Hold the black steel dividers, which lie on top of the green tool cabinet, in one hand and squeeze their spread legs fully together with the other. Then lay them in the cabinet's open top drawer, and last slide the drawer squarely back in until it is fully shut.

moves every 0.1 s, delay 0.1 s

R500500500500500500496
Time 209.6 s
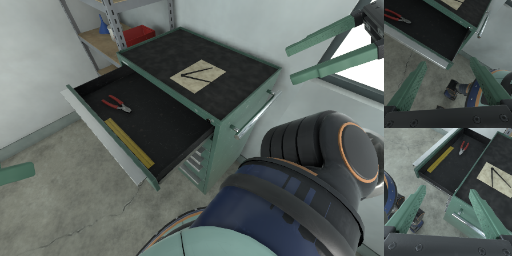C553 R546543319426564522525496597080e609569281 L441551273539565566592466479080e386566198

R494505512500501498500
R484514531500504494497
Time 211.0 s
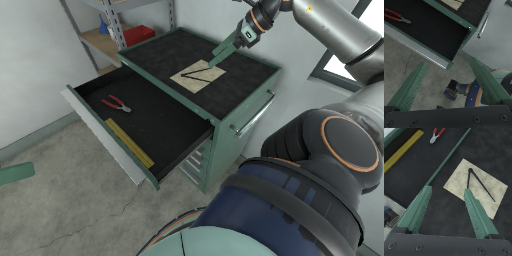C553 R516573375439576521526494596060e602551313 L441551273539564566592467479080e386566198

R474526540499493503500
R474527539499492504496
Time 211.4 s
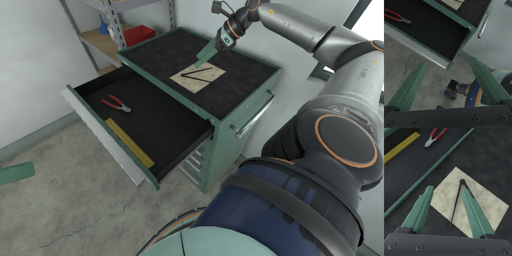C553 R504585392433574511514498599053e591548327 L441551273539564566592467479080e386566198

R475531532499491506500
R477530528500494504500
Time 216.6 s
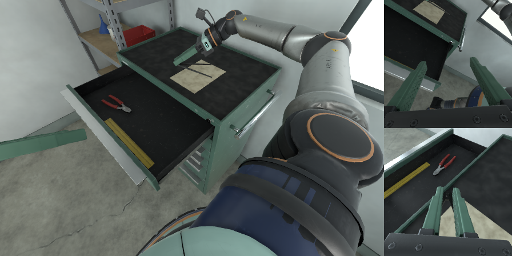C553 R484585392416555496506517598017e577548337 L450558293564544563575446461080e395583208

R481482454487500512500 L511511526505506487500
R482483453487500511500 L511509525505506488500
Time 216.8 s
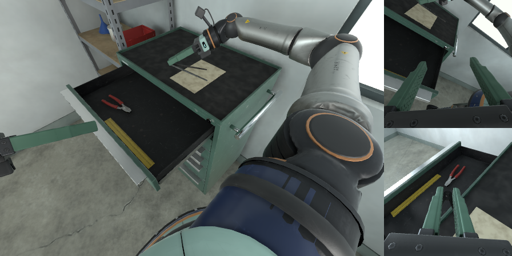C553 R479580382412546492505527596017e582548334 L452561299571535560567441456080e399588211

R483484453486499511500 L511508524505506488500
R484485453486499511500 L511507522505506487500
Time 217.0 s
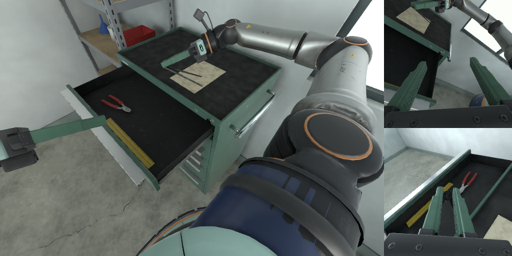C553 R475577372408537488503537593017e585548332 L455563305577526558559436450080e403592214

R486484454486498510500 L511507521505506487500
R488483456486498510500 L512505520505506487500
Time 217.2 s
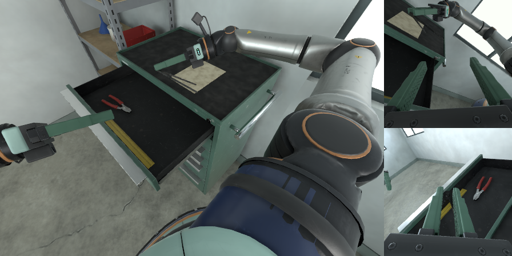C553 R472573362405528484499547588017e587548330 L457565310582516555550433445080e408595218

R490480457485497510500 L513503519505507487500
R492479459485497509500 L514503518505507488500
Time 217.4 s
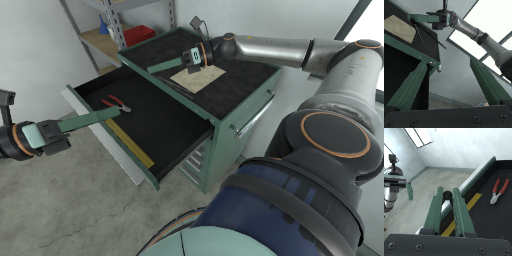C553 R469569352404519481494555583017e589548328 L460566314586506551540430440080e413598222

R495475462485497508500 L516502518504505489500
R497475465486498508500 L517502518503504491500
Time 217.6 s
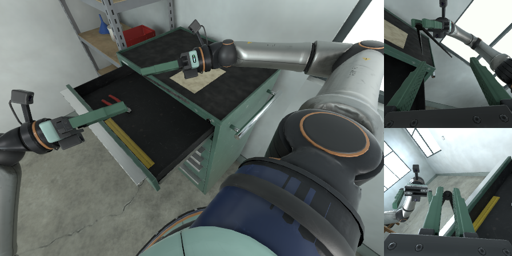C553 R467565343403510477488564576017e590548327 L463567318589495546530429436080e418599226

R499483479492499505500 L512501511
R500494493497499502500
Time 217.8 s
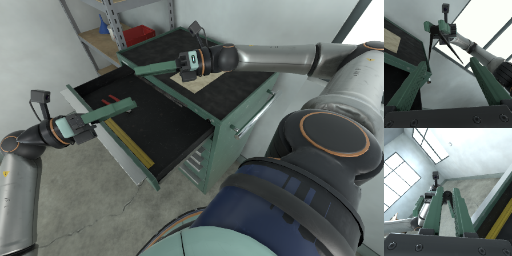C553 R466559335403501475483571568017e592548326 L466567322590488543522429433080e423600231

L500500500500500500500
hold
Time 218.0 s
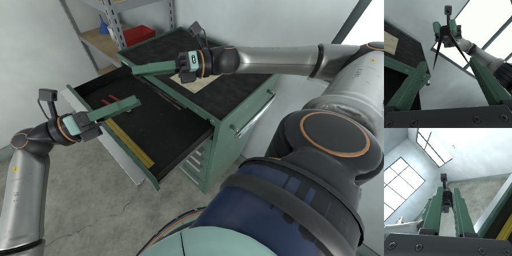C553 R466557333403499475482573566017e592548325 L468567323590487542521429433080e424600231

hold
L512496508499500499500
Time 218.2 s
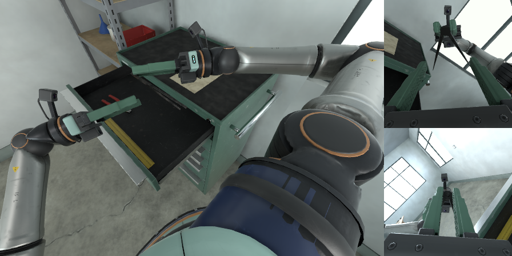C553 R466557333403499474482573566017e592548325 L468567323590487542521429433080e424600231

L525492515e514496515
L530490518e514493518
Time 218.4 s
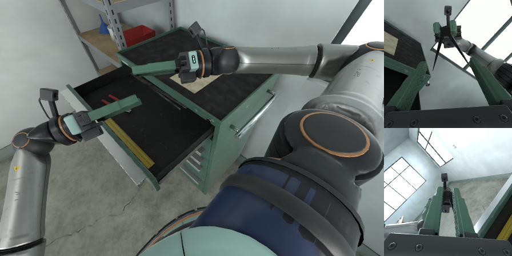C553 R466558333403499474482573566017e592548326 L470566324590486542521429433080e425599233

L528491517499501499481e505490515
L517495510e500492509
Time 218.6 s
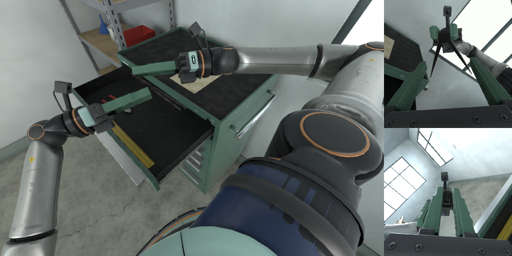C553 R466558333403499474481573566017e592548326 L476565328590486542520428433080e428598236

L505497502498501498471
L500497497496503495500
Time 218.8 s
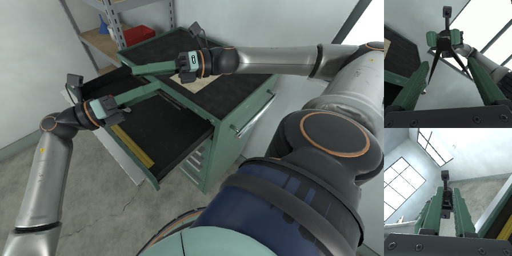C553 R466558333403499474482573566017e592548325 L481563331590486541519428434067e429596239

L500497497494505492490
L500496497494506492485
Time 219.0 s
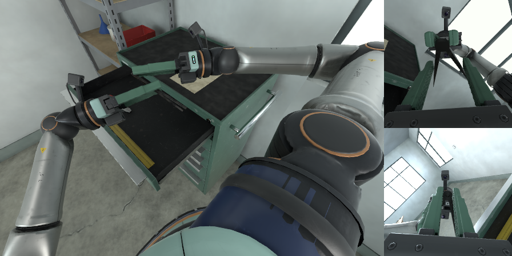C553 R466558333403499474482572567017e592548326 L481562330590484539515425435049e429596239

L501494496494506492474
L501493495493506491500
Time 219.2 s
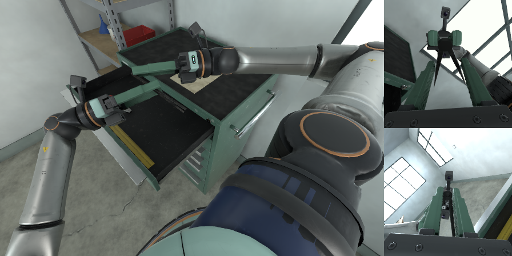C553 R466558333403499474481573566017e592548326 L481562330591480536507421439048e430596240

L500494496493506491471
L499495497494506492500e500498502
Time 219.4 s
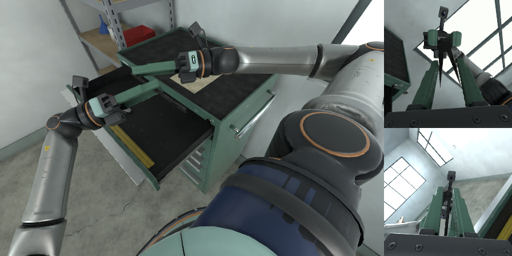C553 R466558333403499474482573566017e592548326 L481560329591476533499418443030e431596240

L499496497494505493500e496497501
L499498498496503495500e496498500
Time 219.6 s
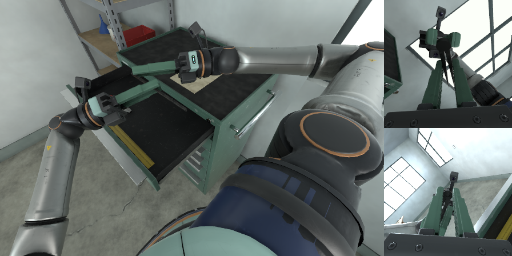C553 R466558333403499474482572566017e592548326 L481559328591471530491416447012e431595241

hold
hold
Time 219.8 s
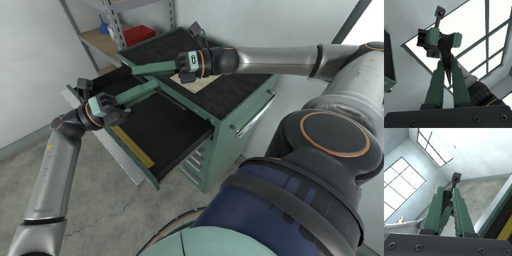C553 R466558333403499474482573566017e592548326 L481558327590469529486414450011e430595241

L500499500500500500494
L500499500500500500494
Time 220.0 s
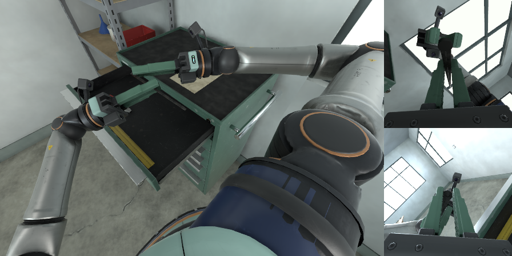C553 R466558333403499474482573566017e592548326 L481558327590468529486414450011e430595241

L500500500500500500495
hold
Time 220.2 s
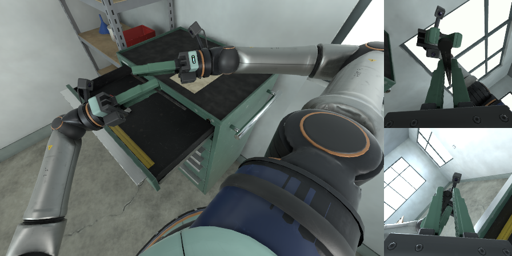C553 R466558333403499474482573566017e592548326 L481558327590469529486414450011e430595241

hold
hold
L500499500500500500520
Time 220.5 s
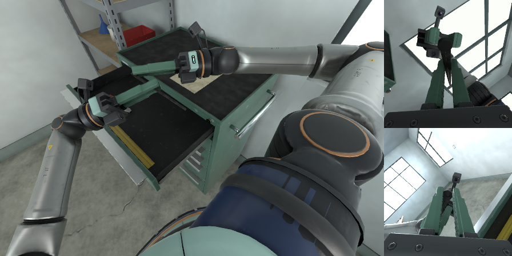C553 R466558333403499474482573566017e592548326 L481558327590469529486414450010e430595241

hold
hold
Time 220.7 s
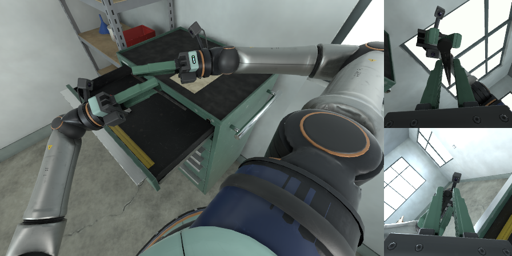C553 R466558333403499474482573566017e592548326 L481558327590469529486414450019e430595241

hold
L490504496500500500509
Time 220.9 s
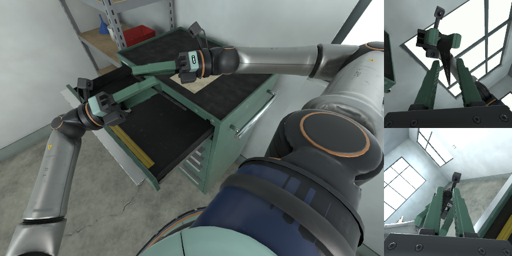C553 R466558333403499474482573566017e592548326 L481558327590469529486414450030e430595241

L472510491
R498507502502501497500 L461514483500499502500
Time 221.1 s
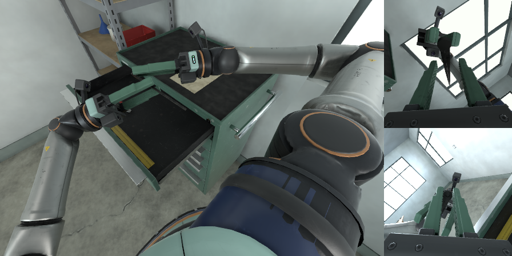C553 R466558333403499474482573566017e592548325 L477559326590469529486414450039e429595240

R496519506506502491500 L462514476500497505500
R495527510509503487500 L469511469500496507500
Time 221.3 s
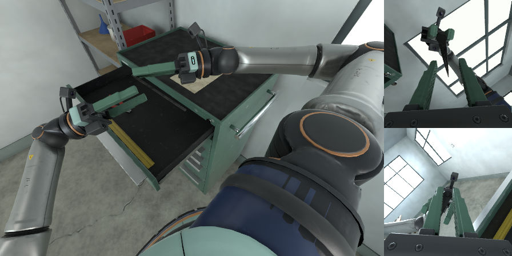C553 R466560334403503475485571568017e592548326 L469562322591471530489414450039e425596236

R494530513510503486500 L474510463500495509500
R491532514510503486500 L478508460500494511500
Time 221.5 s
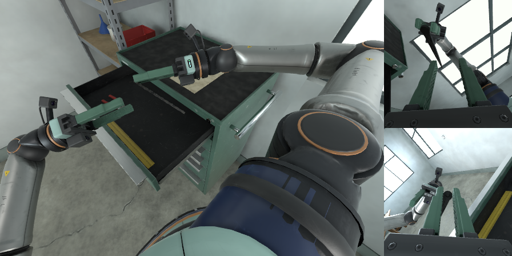C553 R465565336403512477491568572017e591548327 L463564317591475533494414450039e419598229

R489533515511504486500 L480507458500494511500
R488534516511504486500 L482506457500494510500
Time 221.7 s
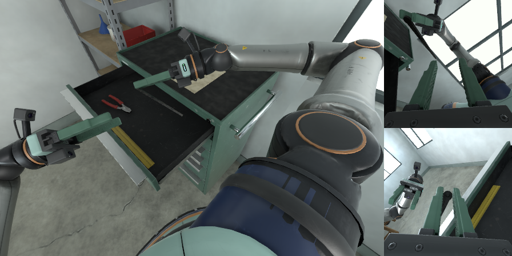C553 R462573340405526482502561579017e588548329 L457566306591485539507414450039e414600219

R487535517511503486500e481501515 L483505456500494510500e486502451
R485537519512503486500e477499516 L483504456500494511500
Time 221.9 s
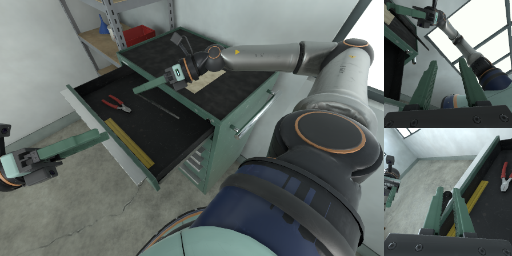C553 R460581343408537486509554583017e585549332 L453568296590492543516415450039e409601208

R484538519512503487500e474499517 L484505456500494512500
R485541518512504487500e472499517 L487505462500493513500
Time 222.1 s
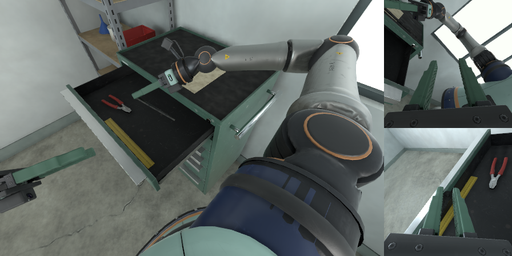C553 R456589347412547492516545588017e580549335 L450569287588500548526416452039e406600197

R484542519513504488500e469498516 L490504472500493514500
R485542519513504489500 L494503485500495510500
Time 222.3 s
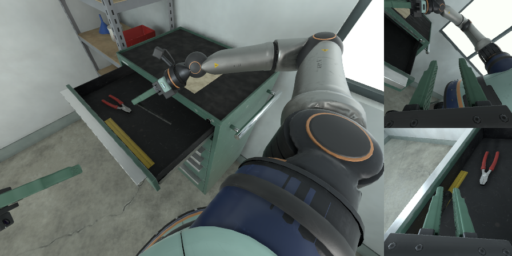C553 R453598351417555499522535591017e574549339 L447570279584509553538420454039e404598186

R486545518514504489500 L498502494500498504500
R488548517514504489500 L499500499500499501500
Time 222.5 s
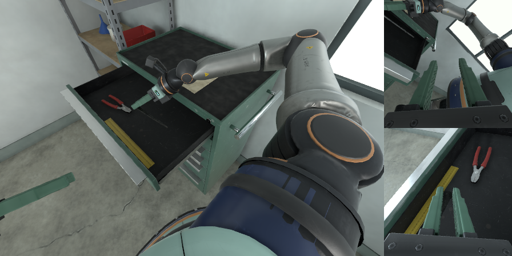C553 R449607355421562506526524594017e567548342 L446570276582514556544422455039e402595180

R491549514514504489500
R495545510512503492500
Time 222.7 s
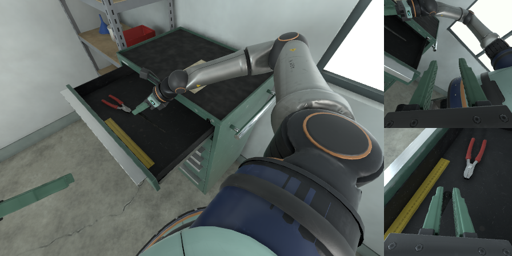C553 R447618358427567515530511595017e560551345 L446570276581515556545423455039e402595179

R497538506508503495500
R499526503
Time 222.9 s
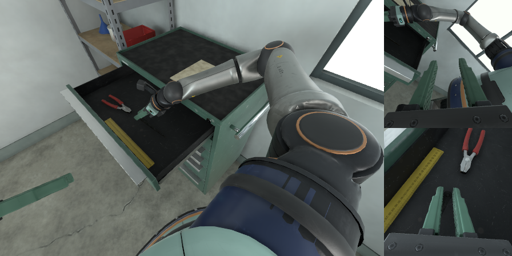C553 R445627360431569522532502595017e554556346 L446570276581515556545423455039e402595179

R500511501
hold
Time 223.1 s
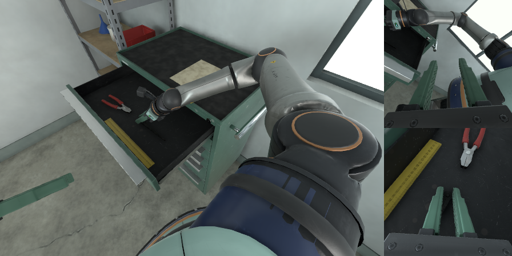C553 R445632360432569524533500594017e552560345 L446570276581514556545423455039e402595179

R501500500
hold
R500502500
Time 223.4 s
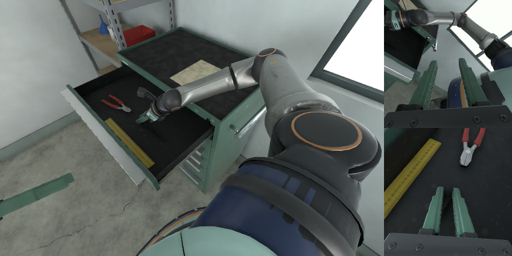C553 R445632360432569524533500594017e552560345 L446570276581514556545423455039e402595180

R500504500
R500505500
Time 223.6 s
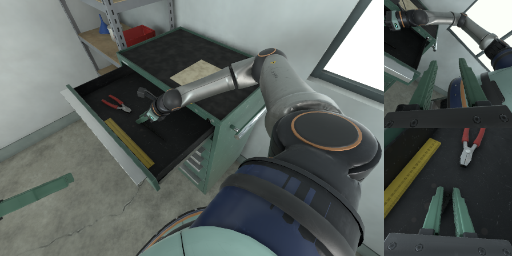C553 R445632360432569524533500594017e552560345 L446570276581514556545423455039e402595180

R500505500
R500505500
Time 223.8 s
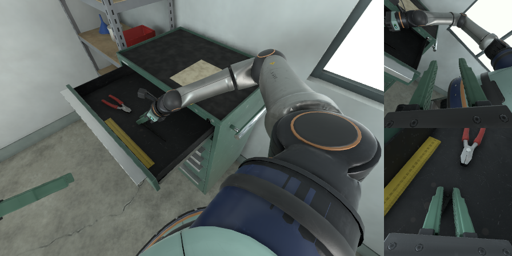C553 R445633360432569524533500594017e552561345 L446570276581514556545423455039e402595180

R500506500501500500500
R500500500500500500500
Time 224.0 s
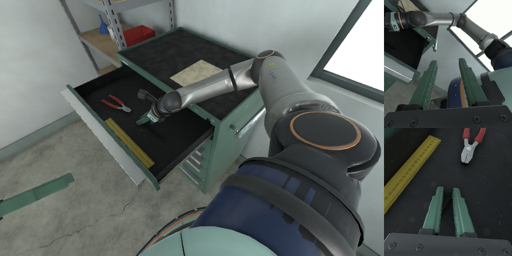C553 R445634360431569524533500594017e552562345 L446570276581514556545423455039e402595180

hold
hold
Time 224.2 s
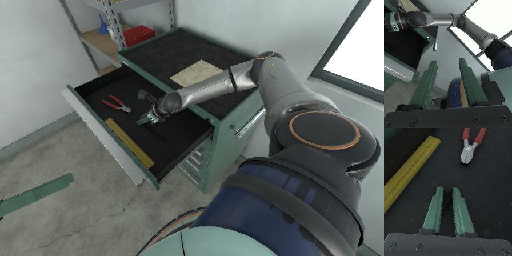C553 R445634360431569524533500594017e552562345 L446570276581514556545423455039e402595180

hold
hold
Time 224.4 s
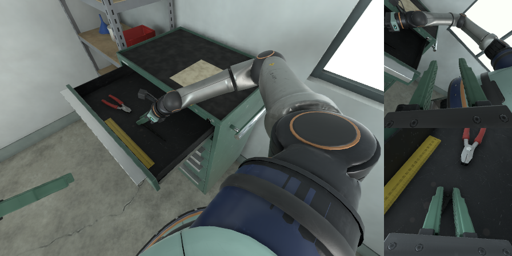C553 R445634360431569524533500594017e552562345 L446570276581514556545423455039e402595180

hold
R501500500500500499519
hold
